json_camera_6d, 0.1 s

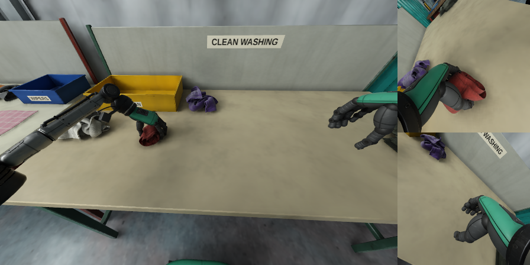R 378 2 337, 0 74 68, -5 -68 73, 59, tips 15 10 124, 21 84 126, 4 84 126, -12 85 122, -28 87 109. L -196 17 573, 2 74 68, -100 6 -4, 58, tips 15 -8 125, 21 -79 126, 4 -83 125, -13 -83 122, -27 -89 109. Base. Head 3 32. Camera 1236, -1 -73 -68
{"right": {"position": [0.378, 0.002, 0.337], "rotation": [-0.999, 0.032, -0.035, -0.048, -0.677, 0.734], "gripper": 0.059, "thumb": [0.015, 0.010, 0.124], "index": [0.021, 0.084, 0.126], "middle": [0.004, 0.084, 0.126], "ring": [-0.012, 0.085, 0.122], "little": [-0.028, 0.087, 0.109]}, "left": {"position": [-0.196, 0.017, 0.573], "rotation": [0.064, 0.675, -0.735, -0.998, 0.055, -0.036], "gripper": 0.058, "thumb": [0.015, -0.008, 0.125], "index": [0.021, -0.079, 0.126], "middle": [0.004, -0.083, 0.125], "ring": [-0.013, -0.083, 0.122], "little": [-0.027, -0.089, 0.109]}, "base": [0.000, 0.000, 0.000], "head": [0.050, 0.550]}

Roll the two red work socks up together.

{"right": {"position": [0.378, 0.002, 0.337], "rotation": [-0.999, 0.032, -0.035, -0.048, -0.677, 0.734], "gripper": 0.059, "thumb": [0.015, 0.010, 0.124], "index": [0.021, 0.084, 0.126], "middle": [0.004, 0.084, 0.126], "ring": [-0.012, 0.085, 0.122], "little": [-0.028, 0.087, 0.109]}, "left": {"position": [-0.196, 0.017, 0.574], "rotation": [0.064, 0.675, -0.735, -0.998, 0.055, -0.036], "gripper": 0.046, "thumb": [0.015, -0.017, 0.125], "index": [0.021, -0.077, 0.126], "middle": [0.004, -0.078, 0.125], "ring": [-0.013, -0.078, 0.122], "little": [-0.027, -0.079, 0.109]}, "base": [0.000, 0.000, 0.000], "head": [0.050, 0.550]}
